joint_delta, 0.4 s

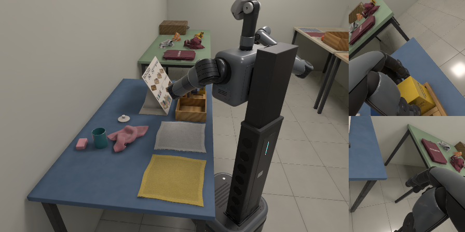R joints -36 58 53 136 76 -81 11, 372 -479 265, 0 0 -100, 100 0 0, 96, tips 17 -13 122, 29 106 123, 6 107 125, -18 107 121. L joints 51 10 -67 90 29 -64 39, 510 -202 75, 0 -1 -100, -69 72 -1, 44, tips 17 -15 124, 26 -76 125, 6 -76 125, -13 -42 57. Torso joints 660. Base. Camera -606 965 789, 67 -53 -52, -63 -78 -1

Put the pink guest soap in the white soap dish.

L500500500500500500500513t500505500i501492500m500492500r500501508 B500500500
